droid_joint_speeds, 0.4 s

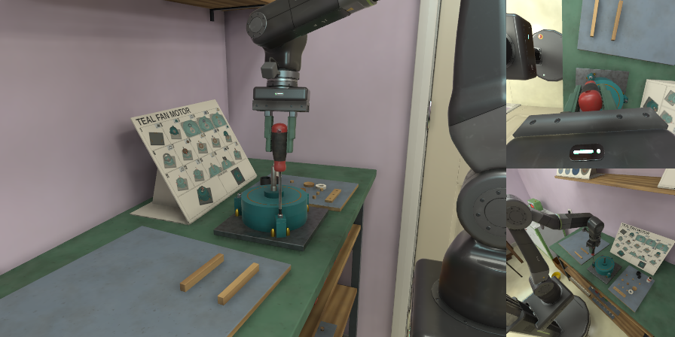R joints 10 18 90 11 75 -110, 451 -89 221, -1 19 -98, 99 13 1, 33. Torso joints 454. Base. Camera 187 648 403, 39 -88 -28, -92 -40 -3

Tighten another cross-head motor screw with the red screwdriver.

[-0.05, -0.17, 0.22, -0.07, -0.42, 2.08, 0.79, -0.001, 0.000, 0.000, 0.000]
